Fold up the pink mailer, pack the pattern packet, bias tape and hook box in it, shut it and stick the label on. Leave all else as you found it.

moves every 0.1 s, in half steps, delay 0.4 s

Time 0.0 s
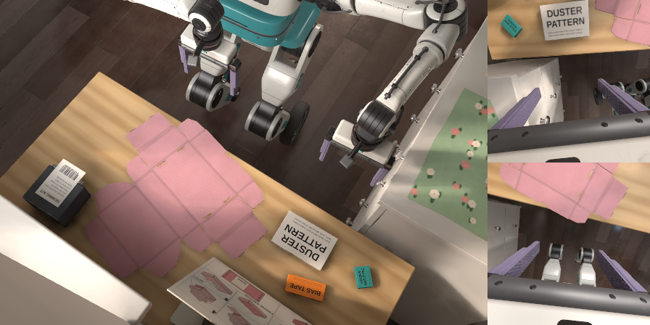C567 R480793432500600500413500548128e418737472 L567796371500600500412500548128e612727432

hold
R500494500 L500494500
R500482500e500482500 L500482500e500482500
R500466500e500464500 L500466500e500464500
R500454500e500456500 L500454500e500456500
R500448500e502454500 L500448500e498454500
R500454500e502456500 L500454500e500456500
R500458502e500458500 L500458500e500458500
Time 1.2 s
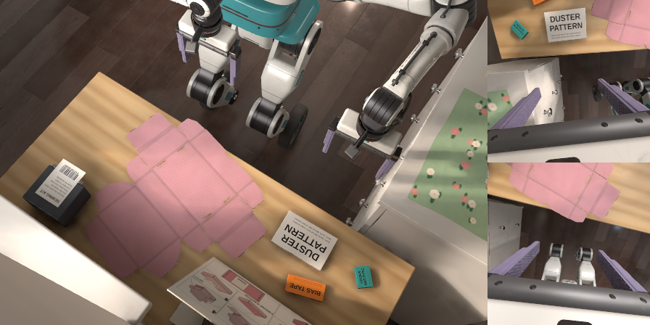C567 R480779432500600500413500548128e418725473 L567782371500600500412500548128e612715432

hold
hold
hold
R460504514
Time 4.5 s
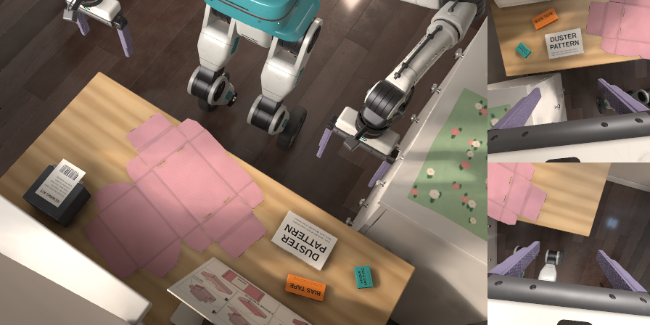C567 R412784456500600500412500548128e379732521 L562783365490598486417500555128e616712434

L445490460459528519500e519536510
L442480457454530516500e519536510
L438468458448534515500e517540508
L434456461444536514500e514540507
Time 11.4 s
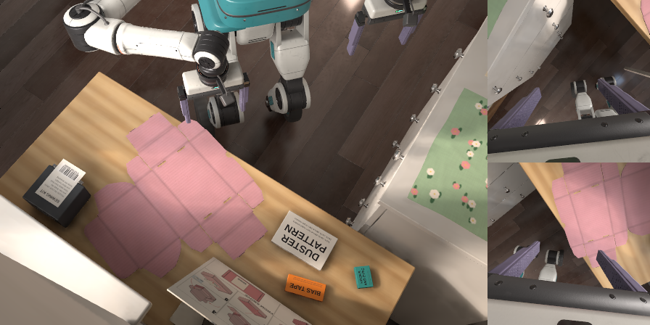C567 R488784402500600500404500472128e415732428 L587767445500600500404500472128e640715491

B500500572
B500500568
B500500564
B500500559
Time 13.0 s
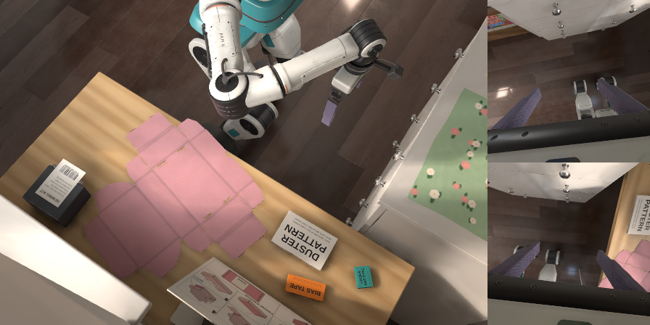C567 R564784411500600500441500419128e495732387 L617767506500600500441500419128e630715578

R500502498 B520499464
R498500499 L500500498 B524499456
B528499449
B532498442
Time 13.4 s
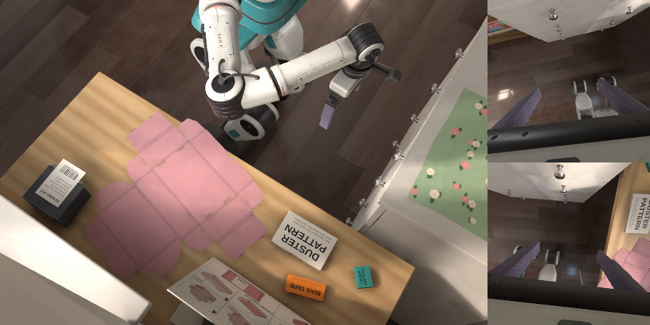C567 R562784408500600500438500422128e493732386 L619767500500600500438500422128e633715573

B535498436
L499500496 B537498431
L500500498 B539497427
R498500500 B542497424
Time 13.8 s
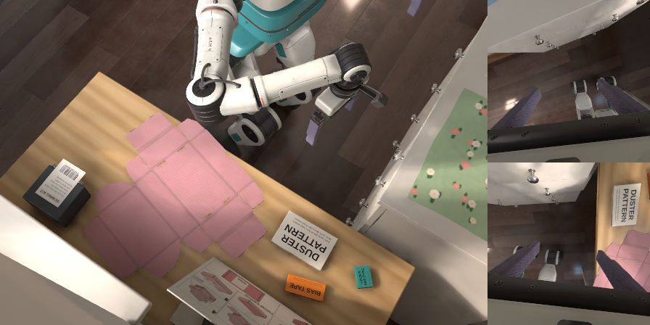C567 R552784392500600500426500433128e480732382 L624767474500600500426500433128e651715542

B543497422
B543497421
B543497420
B543497421
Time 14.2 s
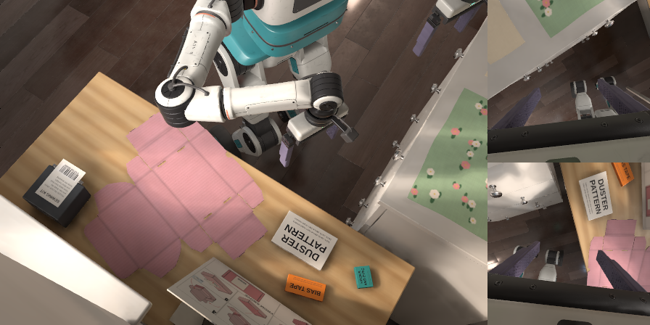C567 R536784375500600500413500451128e463732381 L624767438500600500413500451128e665714499

B542497423
B541497426
B539497429
B536497434
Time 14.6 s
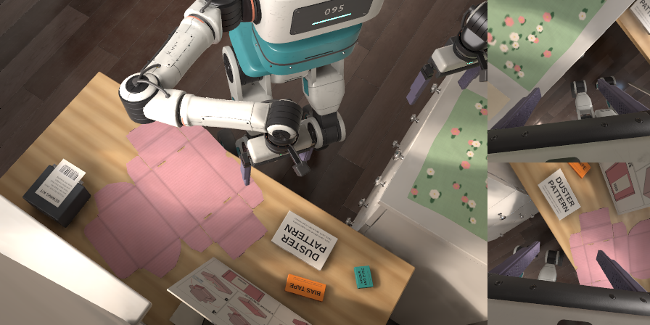C567 R517784362500600500404500471128e449732384 L616767405500600500404500471128e670714461

R500500500 B532498440
B528499447
B525499454
B521499462
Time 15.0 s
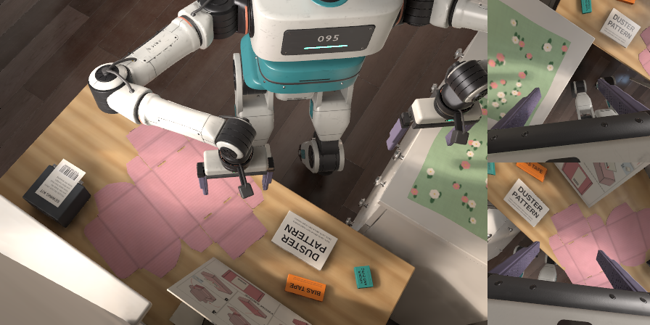C567 R494784353500600500400500493128e433732390 L601767372500600500400500493128e665714414

R502500500 B516500470
B512500478
L503500503 B507500487
L502500501
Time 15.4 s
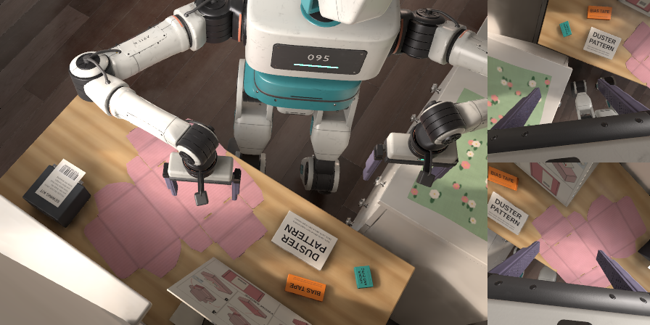C567 R477784350500600500400500509128e422732396 L586767352500600500400500509128e655714381

hold
hold
hold
hold
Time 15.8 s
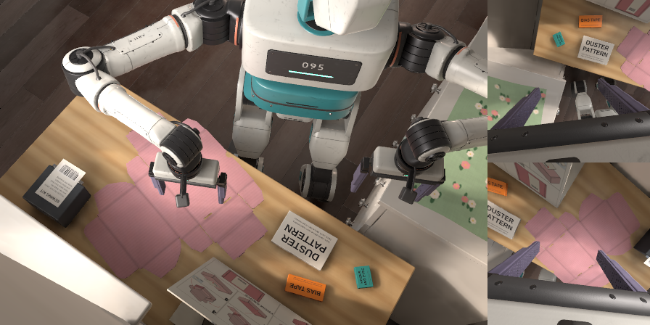C567 R471784349500600500401500515128e418732399 L580767345500600500401500515128e650715368

hold
R501518510498524500500
R499536519496548501500
R498544523494556501500
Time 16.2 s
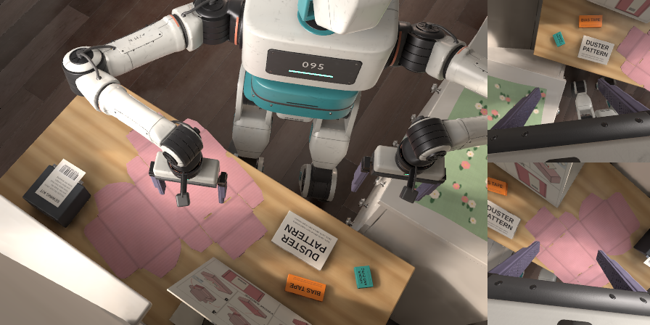C567 R472784350500600500401500515128e418732399 L580767346500600500401500515128e650715369

R498544523494558501500
R498548525495558503500
R499552529497556503500
R499554529497556503500
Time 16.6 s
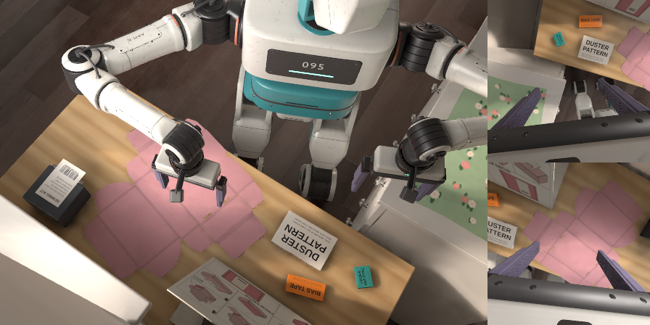C567 R472789352499600498407500537128e417734401 L580767346500600500401500515128e650715368

R497552530497556505500
R497552530497556505500e497512505
R499554529497558505500
R499554529499558504500
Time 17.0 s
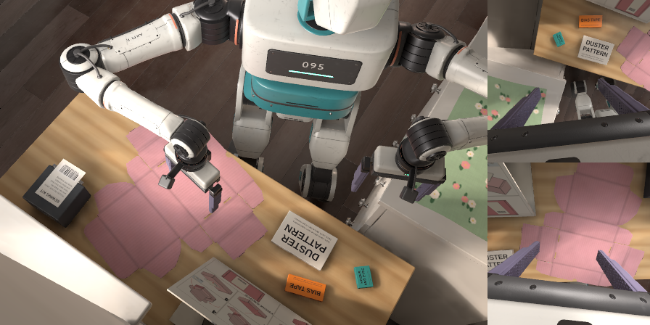C567 R471800358495600495432500573128e414738405 L580767346500600500401500515128e650715368

R499552527499556504500
R498548525499556504500
R500544525499556504500
R500542523501556506500
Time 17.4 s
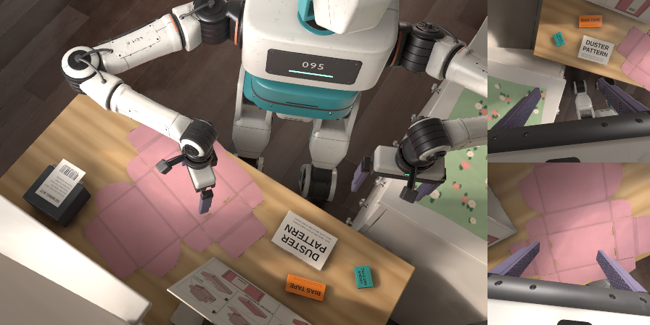C567 R471812365489599497470500595128e414741406 L580767346500600500401500515128e650715368

R499538521501554506500
R499524513501534504500
hold
hold
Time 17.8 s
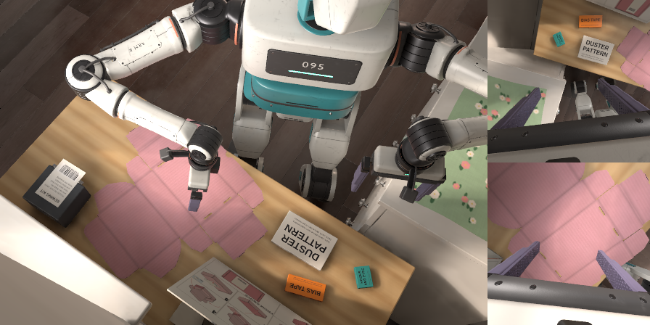C567 R470823370485599502512500599128e415747405 L580767346500600500401500515128e650715368

hold
R497524503
R495546503e497510505
R495548503
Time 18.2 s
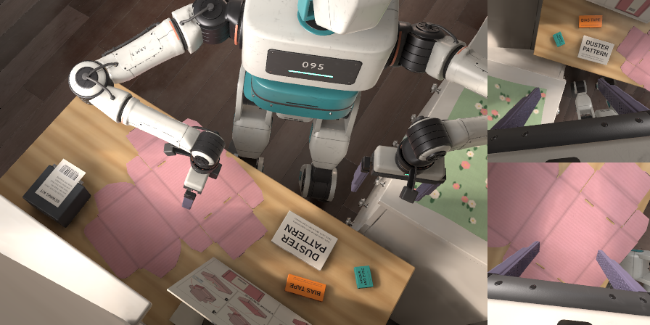C567 R470827373483598506532500595128e416750403 L580767346500600500401500515128e650715368

R498540500
R500530500
R502532501
R509534512500492498500
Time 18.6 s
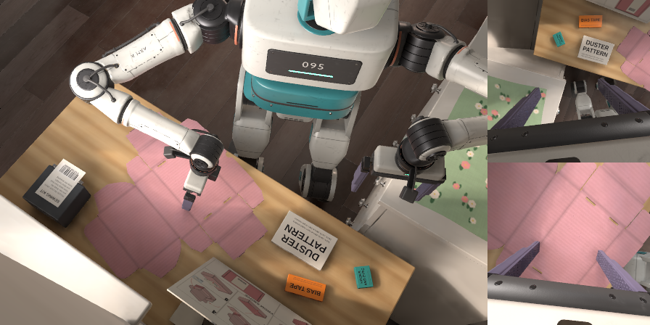C567 R469833373483598506532500595128e416751404 L580767346500600500401500515128e650715368

R519534524500484498500
R526534537500478498500
R498502499500500500500 L500500498
hold
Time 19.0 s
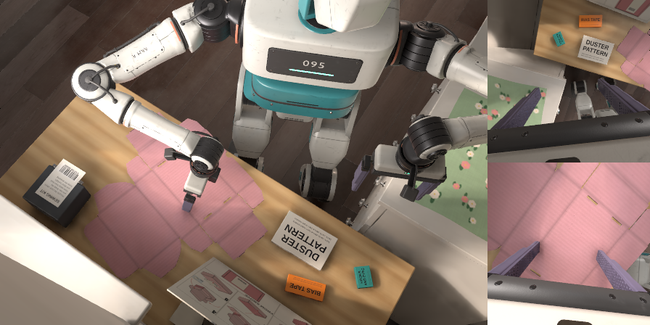C567 R469835373483598506532500595128e416752403 L580767346500600500401500515128e650714368

hold
R500502500
hold
hold
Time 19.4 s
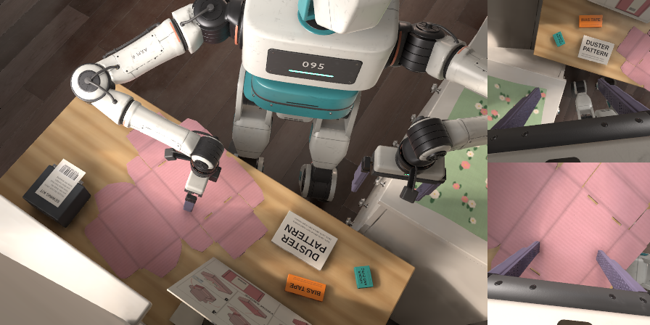C567 R470835373484598506531499595128e416753404 L580767346500600500401500515128e650715368

R500506500500500500500
R501510506
R507510519500492500500
R512510532500484500500
R515510542500480500500
R512506538500482500500
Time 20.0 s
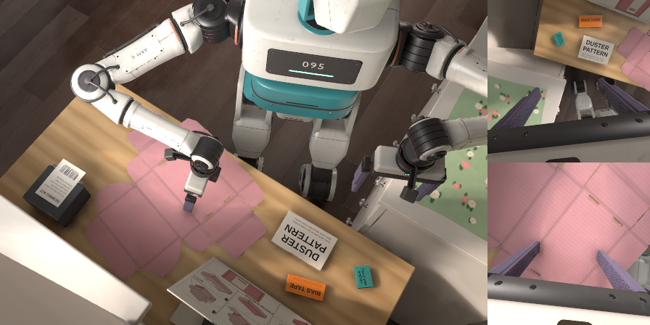C567 R470835373483598505530500595128e416753404 L580767346500600500401500515128e650715368

R506498525
R501478510500496502500
R500444500
R502430500 L500500500
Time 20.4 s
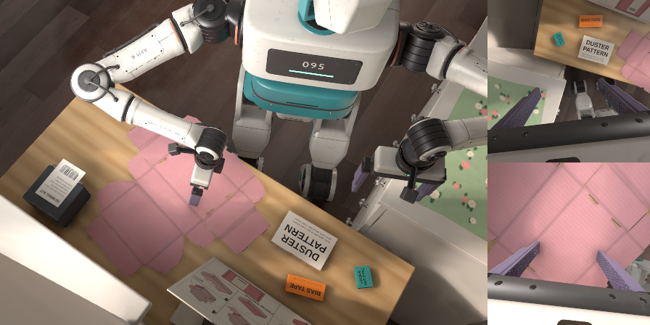C567 R472835378483599503520500598128e416753404 L580767346500600500401500515128e650715368

R500458502
R498488500500500500500
hold
hold
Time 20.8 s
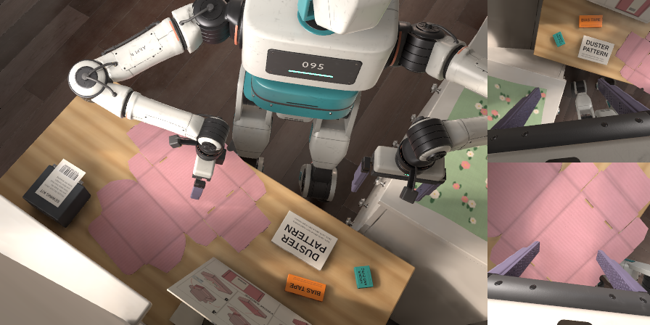C567 R473827381483598503517500599128e415751405 L580767346500600500401500515128e650715368

B500500498
B497500492
B493500480
B489500467
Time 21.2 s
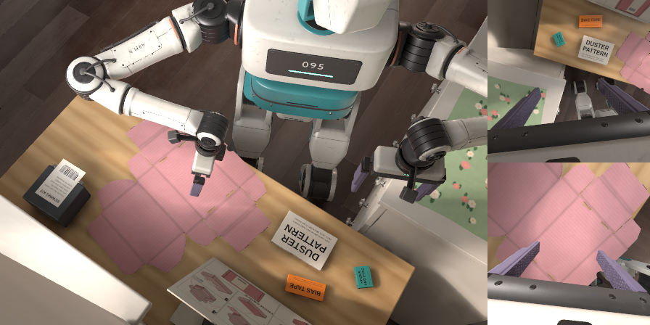C567 R473824381483598503517500599128e414749405 L580767346500600500401500515128e650715368

R499500502 L498500500 B486500456
L498500500 B483501447
L498500500 B480501438
B478502432
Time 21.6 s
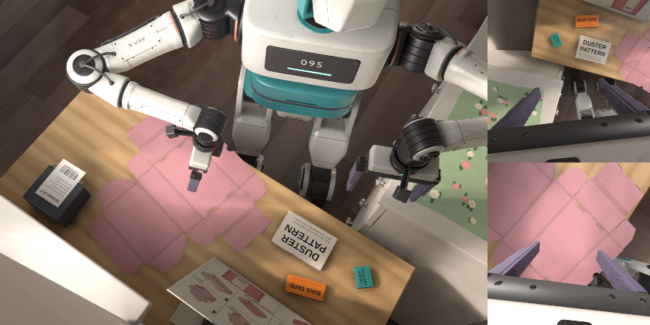C567 R470824386483598504521500598128e414749410 L576767346500600500402500519128e648715367

B477502428
L500500500 B476502426
R500500500 B476501426
B477501428
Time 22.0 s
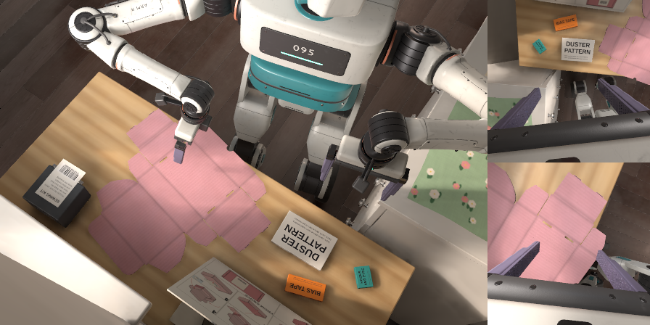C567 R463824407484598507538500593128e411749439 L560767350500600500407500536128e636715358

B478501432
B480502439
B483501447
B487501457
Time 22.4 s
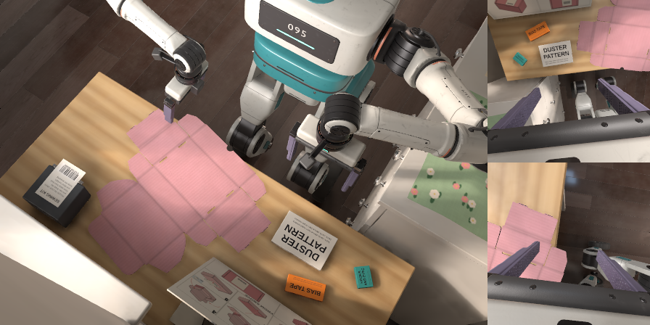C567 R459824437486598510558500582128e416749479 L541767359500600500417500556128e616715350

B490500468
B494500480
L502500500
R499500496 L501500498
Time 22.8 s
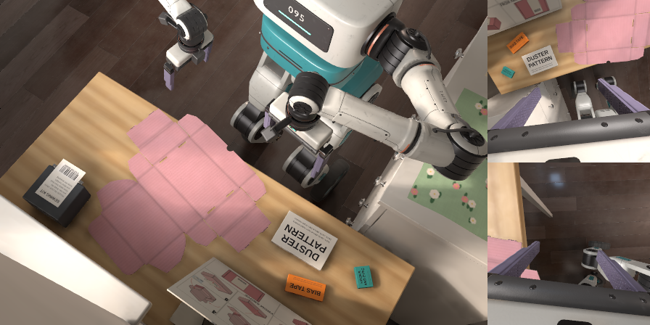C567 R461824461488598512571500570128e427749512 L528767369500600500429500570128e599714347

hold
R500500500
L500500502
hold
